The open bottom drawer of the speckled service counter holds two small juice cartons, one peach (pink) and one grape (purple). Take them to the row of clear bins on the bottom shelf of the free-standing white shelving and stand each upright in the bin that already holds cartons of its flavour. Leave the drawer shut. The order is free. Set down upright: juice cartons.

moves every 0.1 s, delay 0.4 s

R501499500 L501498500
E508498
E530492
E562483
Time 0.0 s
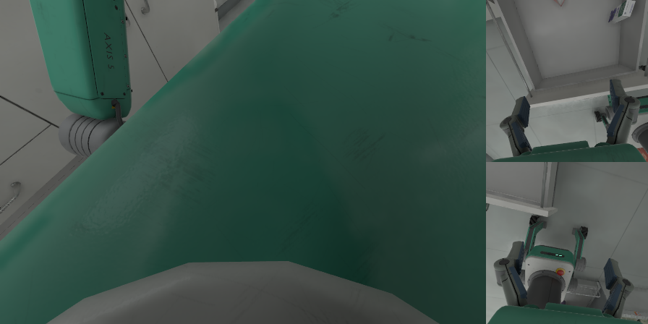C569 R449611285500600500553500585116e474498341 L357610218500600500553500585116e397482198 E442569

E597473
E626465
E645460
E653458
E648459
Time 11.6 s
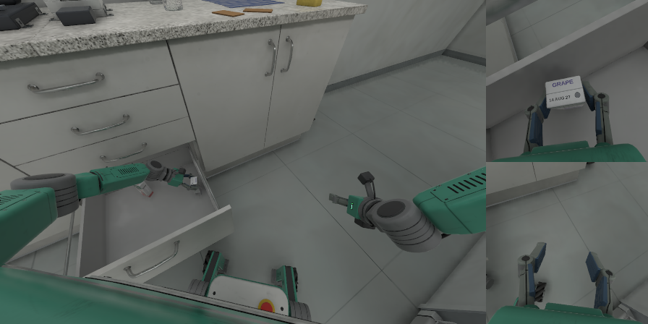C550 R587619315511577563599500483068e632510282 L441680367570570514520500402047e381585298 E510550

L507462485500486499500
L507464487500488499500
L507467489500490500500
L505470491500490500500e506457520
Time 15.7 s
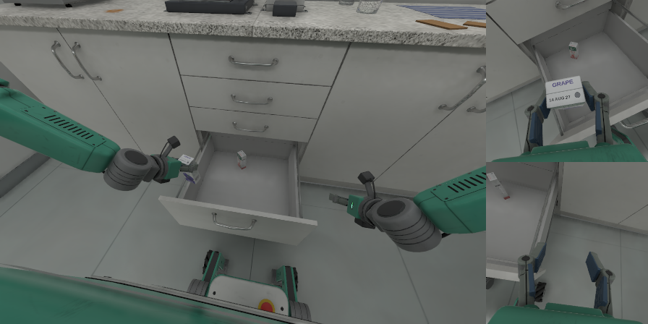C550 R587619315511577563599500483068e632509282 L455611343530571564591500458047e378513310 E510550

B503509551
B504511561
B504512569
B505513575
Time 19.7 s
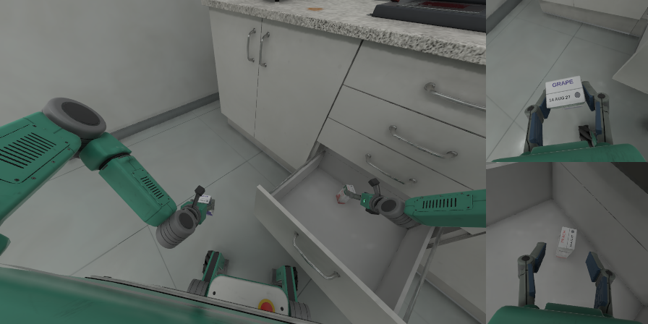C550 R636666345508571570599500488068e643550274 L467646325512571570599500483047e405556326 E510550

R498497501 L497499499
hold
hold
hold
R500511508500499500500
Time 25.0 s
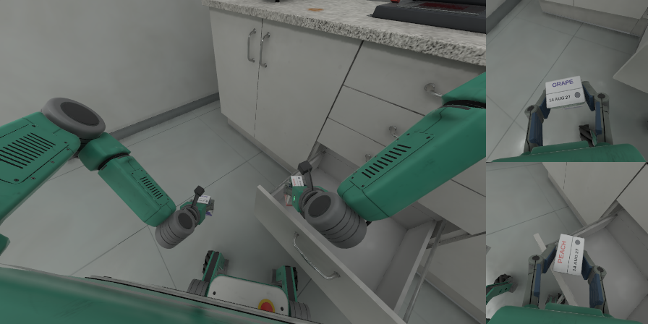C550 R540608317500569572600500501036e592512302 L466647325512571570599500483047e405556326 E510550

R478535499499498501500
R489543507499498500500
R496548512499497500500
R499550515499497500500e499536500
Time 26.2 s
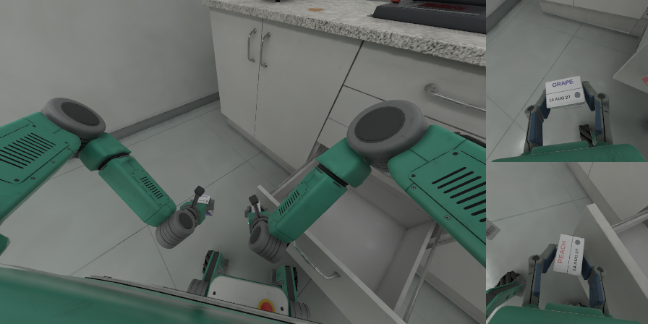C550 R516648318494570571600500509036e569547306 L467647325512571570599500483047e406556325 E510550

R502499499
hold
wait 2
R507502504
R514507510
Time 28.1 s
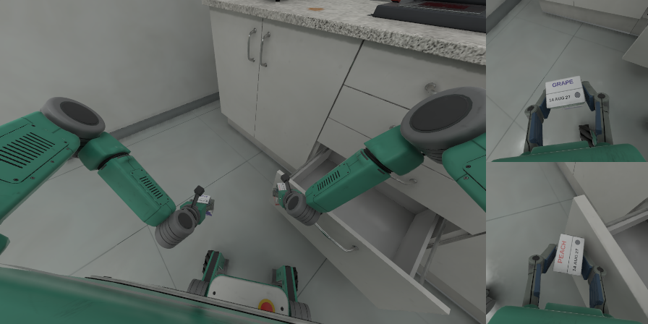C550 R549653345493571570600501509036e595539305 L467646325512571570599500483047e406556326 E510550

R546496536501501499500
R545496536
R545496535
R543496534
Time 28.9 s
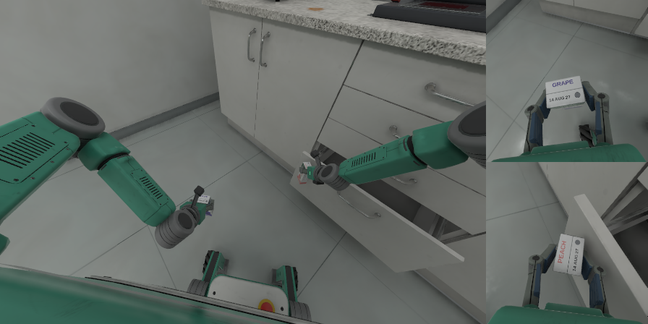C550 R582653373493571570600501509036e609540300 L466646325512571570599500483047e405556325 E510550

R516496513
R513496510
R510496508
R505497503
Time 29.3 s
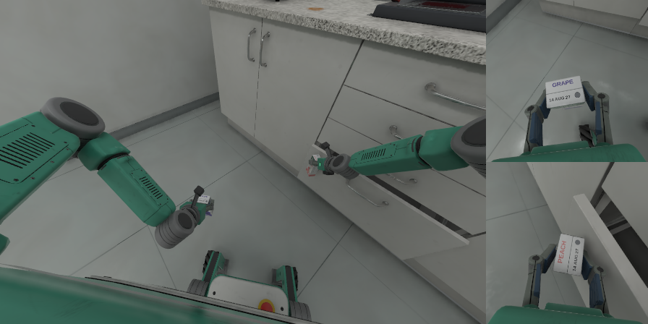C550 R595653383493571570600501509036e613545298 L466646325512571570599500483047e405556325 E510550

R498498498
R491498491
R486497484
R481496472500502500500
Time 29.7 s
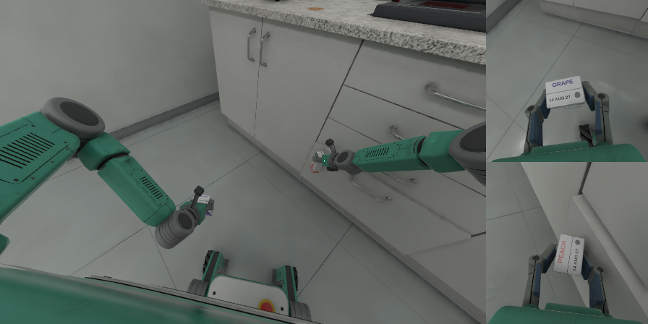C550 R600652388494571570600500508036e614548297 L466646325512571570599500483047e405556325 E510550

R479494461500503500500e502481501
R479494452500504500500
R482494447500505500500
R482494445500505500500
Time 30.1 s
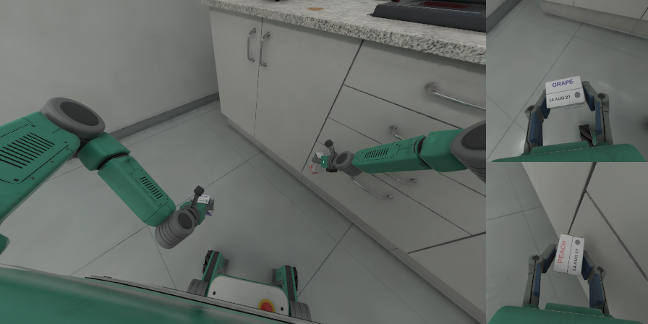C550 R597653384494571571600500508036e613543298 L466646325512571570599500483047e405556325 E510550

R483494445500505500500
R483495445500505500500
R482495445500506500500e504502499
R482494445500506500500
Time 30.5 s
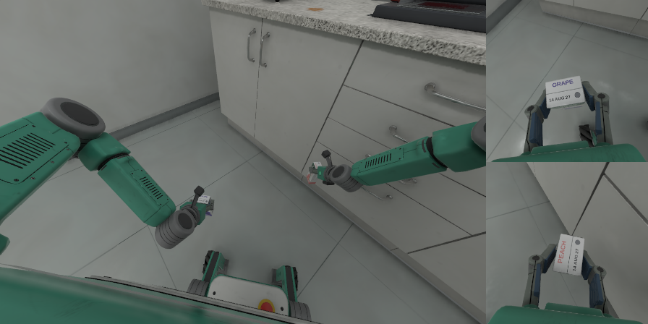C550 R589651364499570571600500502036e615536297 L466647325512571570599500483047e405556325 E510550

R482494444500505500500
R482494445500505500500
R482495445500505500500
R481495444500506501500e494522502
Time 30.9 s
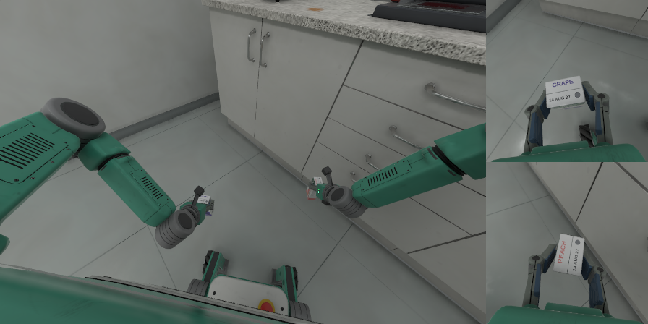C550 R581649341505571571600500494036e617535297 L466647325512571570599500483047e405556325 E510550

R483494448500505500500e493525501
R490496467500503500500
R496498488
hold
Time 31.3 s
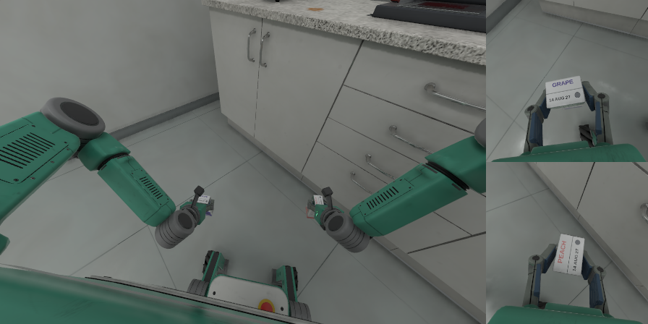C550 R575647321509571570599500488036e615539298 L466647325512571570599500483047e405556325 E510550

hold
hold
hold
B500500501
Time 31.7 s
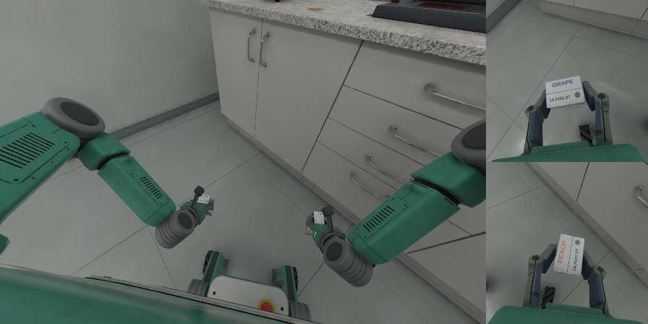C550 R571646307512571570599500483036e613546298 L466647325512571570599500483047e405556325 E510550

B501500504
B503501509
B504501514
B505502518
B507502523
B508503528
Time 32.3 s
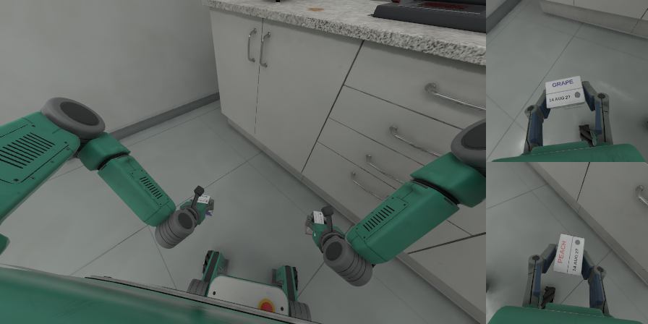C550 R571646307512571570599500483036e613546298 L466647325512571570599500483047e405556326 E510550

B509503532
B510504536
B512504541
B513505545
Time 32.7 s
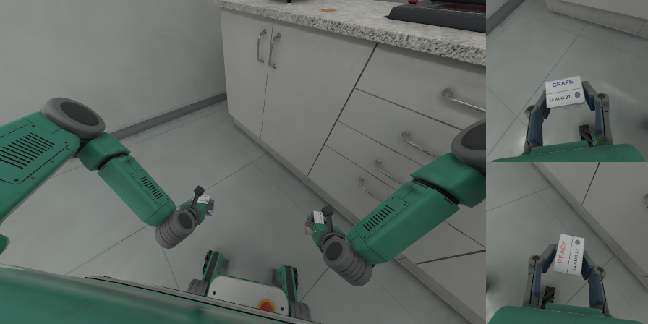C550 R570646307512571570599500483036e613546298 L466646325512571570599500483047e405556326 E510550

B514505549
B515505553
B517506557
B518507561
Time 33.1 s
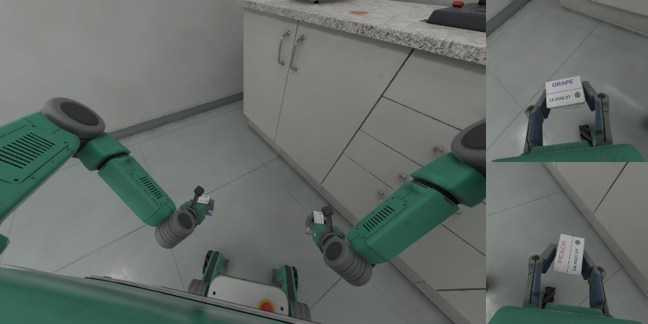C550 R570646307512571570599500483036e613546298 L466646325512571570599500483047e405556326 E510550

B518507564
B519507568
B520508571
B521508574
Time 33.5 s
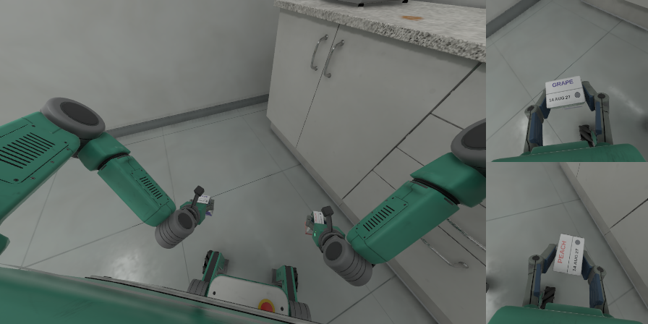C550 R570646307512571570599500483036e613546298 L466646325512571570599500483047e405556326 E510550

B522508577
B523509579
B523509581
B523510584
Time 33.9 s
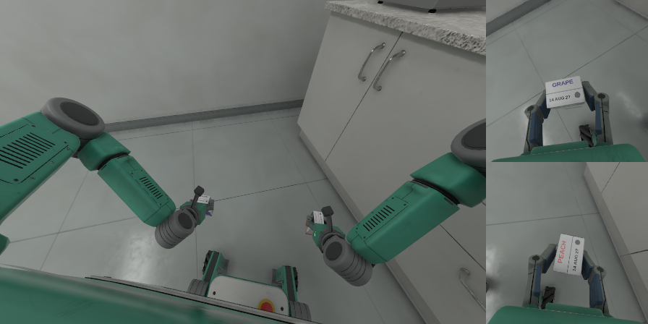C550 R570646307512571570599500483036e613546298 L466646325512571570599500483047e405556326 E510550

B524510586
B525510587
B525510588
B525510589
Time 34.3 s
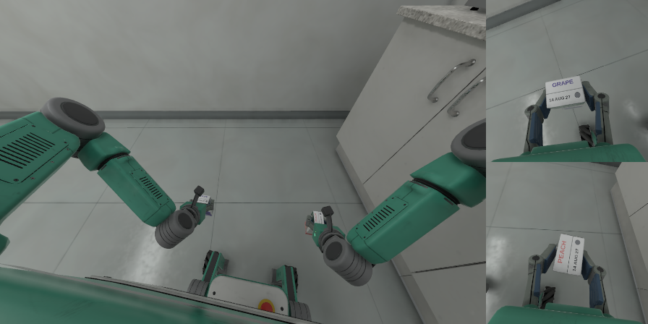C550 R570647307512571570599500483036e613546298 L466646325512571570599500483047e405556325 E510550

B525510590
B526510591
B526510591
B526511592
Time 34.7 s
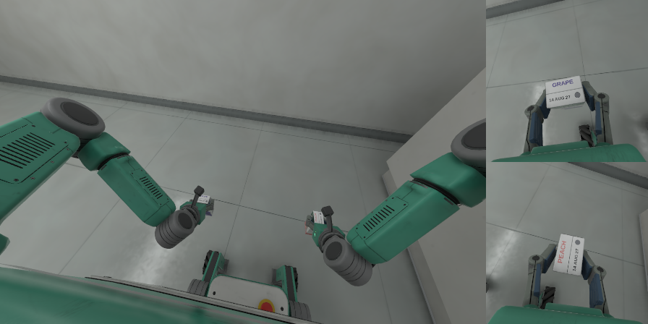C550 R570646307512571570599500483036e610546303 L466646325512571570599500483047e401556324 E510550

B526511592
B526511591
B525510591
B525510590
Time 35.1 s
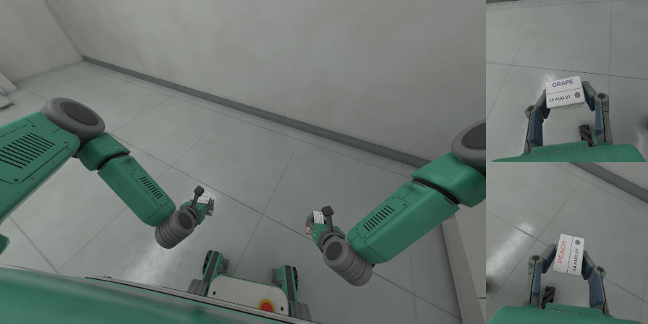C550 R570646307512571570599500483036e613546298 L466646325512571570599500483047e405556325 E510550

B525510589
B525510588
B524510586
B524510584
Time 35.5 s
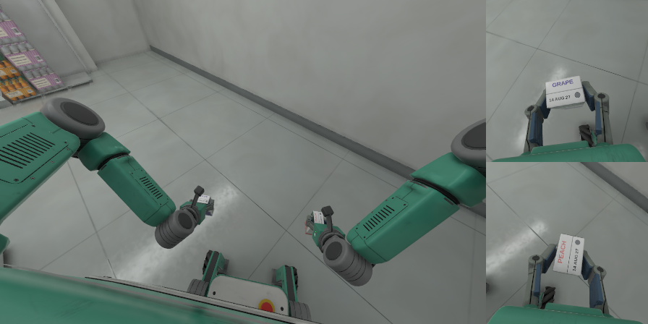C550 R570646307512571570599500483036e610546303 L466646325512571570599500483047e401556324 E510550

B523509582
B522509580
B521508577
B521508574
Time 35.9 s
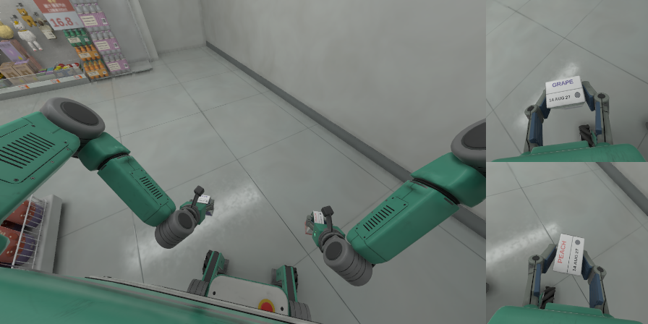C550 R570646307512571570599500483036e611546303 L466646325512571570599500483047e402556324 E510550

B521508571
B520508569
B518507566
B517506562
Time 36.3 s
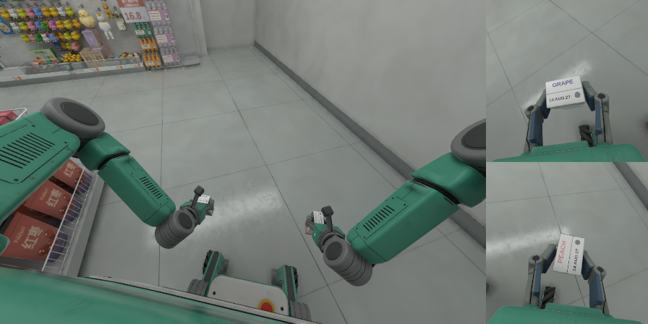C550 R570646307512571570599500483036e613546298 L466646325512571570599500483047e405556326 E510550

B517506558
B516506554
B515505551
B513505547
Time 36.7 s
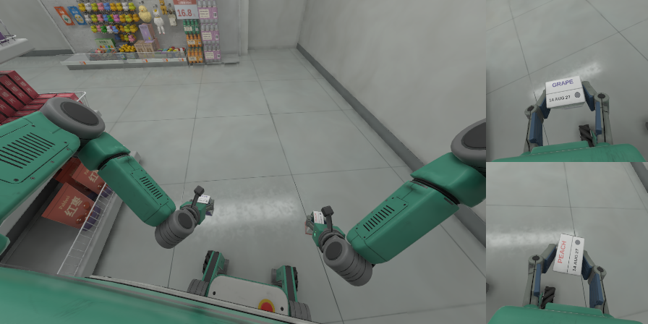C550 R571646307512571570599500483036e612546301 L466647325512571570599500483047e403556324 E510550

B512504543
B511504538
B510503533
B508503529
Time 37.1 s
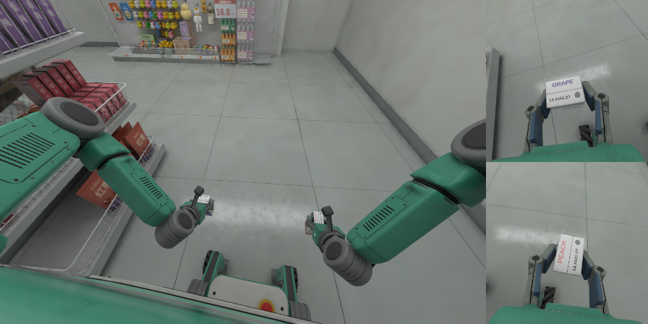C550 R571646307512571570599500483036e612546300 L466647325512571570599500483047e403556325 E510550

B507503525
B506502520
B504501515
B503501510
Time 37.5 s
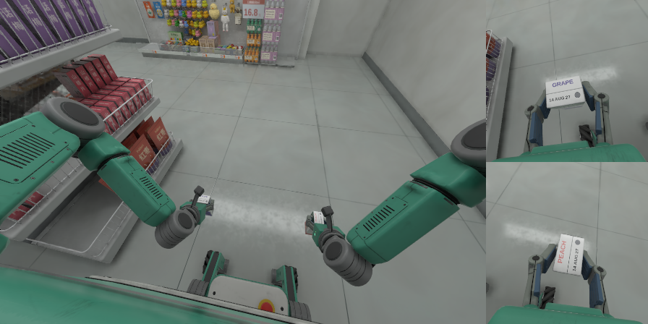C550 R571646307512571570599500483036e613546298 L466647325512571570599500483047e405556325 E510550

B501501505
hold
hold
hold
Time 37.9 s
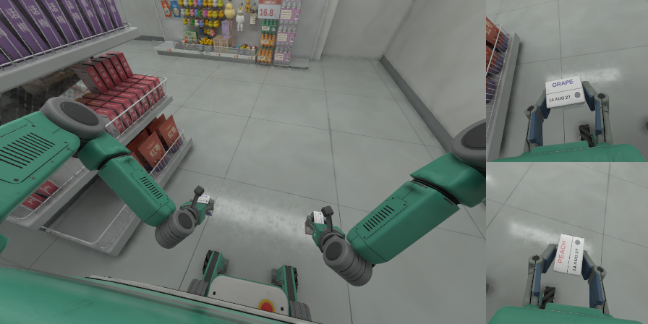C550 R571646307512571570599500483036e614546298 L466647325512571570599500483047e405556325 E510550

hold
B501499501
B504497503
B508494507
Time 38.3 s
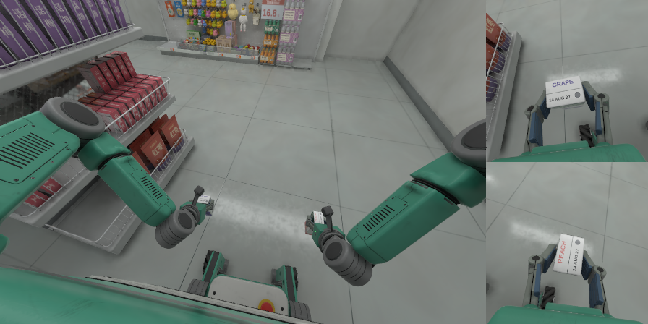C550 R571646307512571570599500483036e613546298 L466647325512571570599500483047e405556325 E510550

B513491511
B518488515
B522485519
B526482523
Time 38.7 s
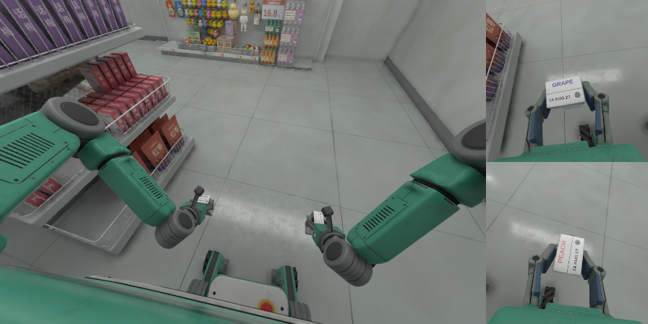C550 R571646307512571570599500483036e614546297 L466647325512571570599500483047e405556325 E510550

B530479526
B534476530
B538474533
B542472536
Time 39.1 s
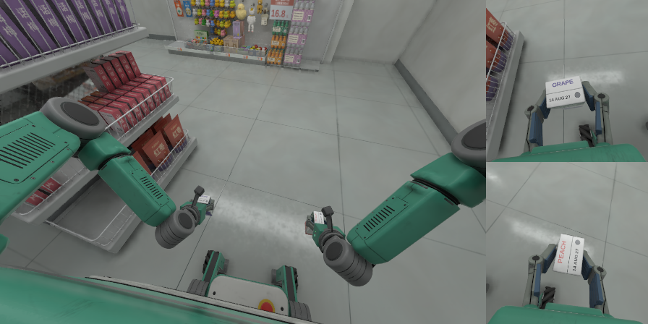C550 R571646307512571570599500483036e613546296 L467647325512571570599500483047e405556325 E510550

B546470539
B549468542
B552465544
B554464546
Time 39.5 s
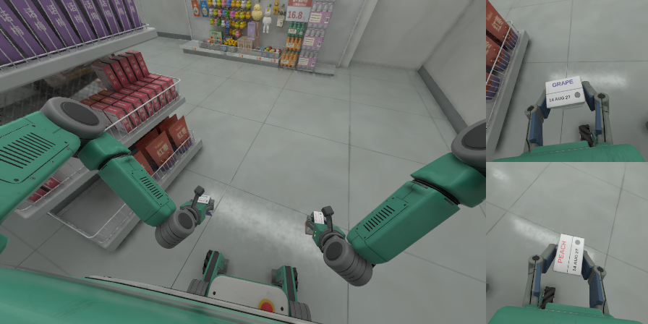C550 R571646307512571570599500483036e613546295 L466646325512571570599500483047e405556325 E510550

B557462548
B559461550
B562460552
B563460554
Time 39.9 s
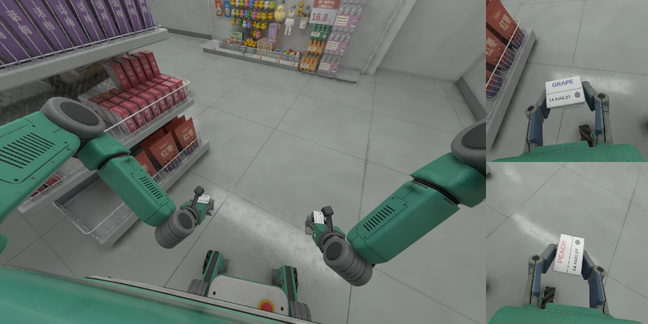C550 R571646307512571570599500483036e612546294 L466647325512571570599500483047e405556325 E510550

B564459554
B565458555
B565457555
B566457556
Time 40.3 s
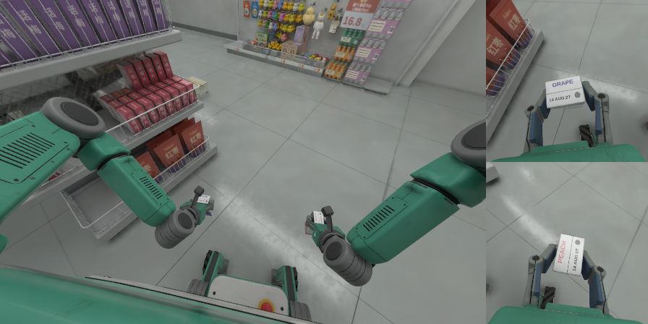C550 R570646307512571570599500483036e613546298 L466646325512571570599500483047e405556326 E510550

B566457556
B566458556
B564458555
B563459554
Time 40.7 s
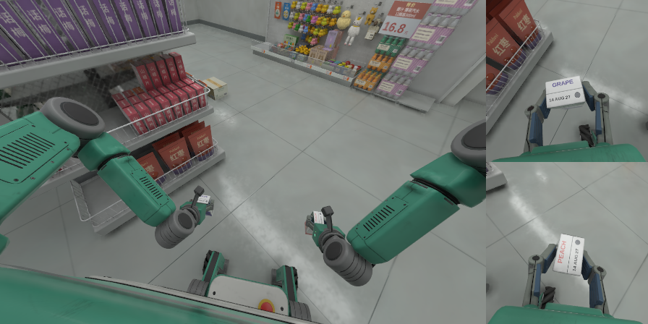C550 R571646307512571570599500483036e612546293 L466647325512571570599500483047e404556325 E510550

B562460552
B561461551
B558462549
B555463548
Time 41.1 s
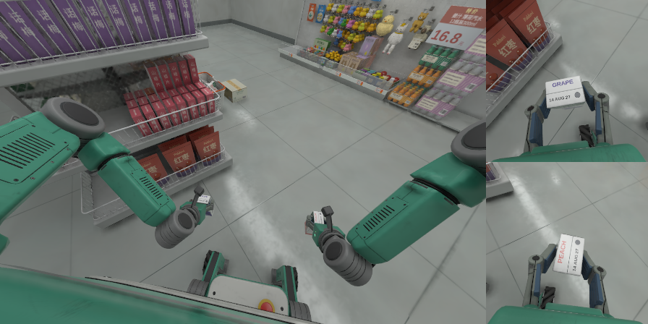C550 R570646307512571570599500483036e613546298 L466646325512571570599500483047e405556326 E510550

B553465546
B550467543
B547469540
B543471537
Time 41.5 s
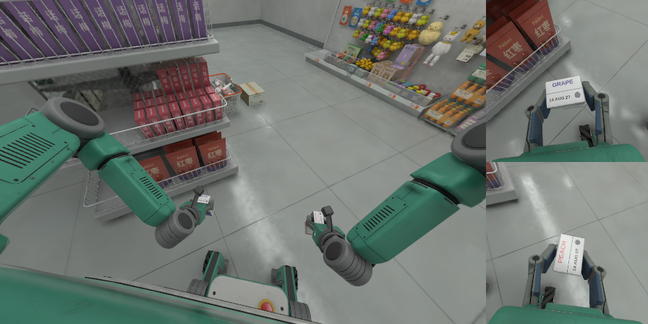C550 R570646307512571570599500483036e613546298 L466646325512571570599500483047e405556326 E510550

B540473534
B536475531
B532478528
B527481524
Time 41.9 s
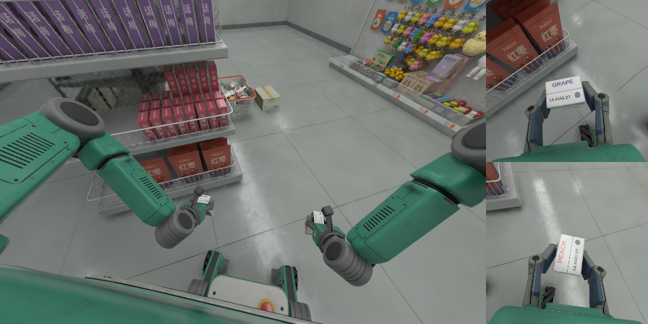C550 R570646307512571570599500483036e612546295 L466646325512571570599500483047e404556325 E510550

B523484520
B519487517
B515490513
B511493509
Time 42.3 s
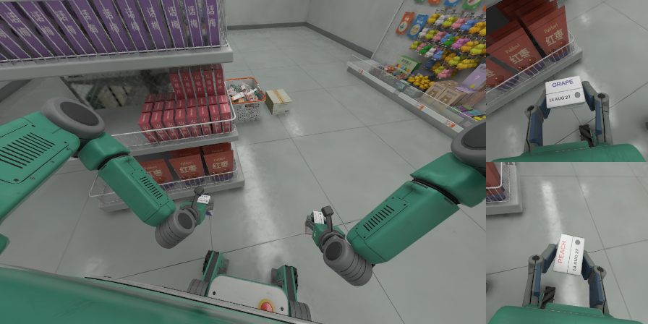C550 R570647307512571570599500483036e613546298 L466646325512571570599500483047e405556325 E510550

B506496505
B502497502
B501496502
B503492505
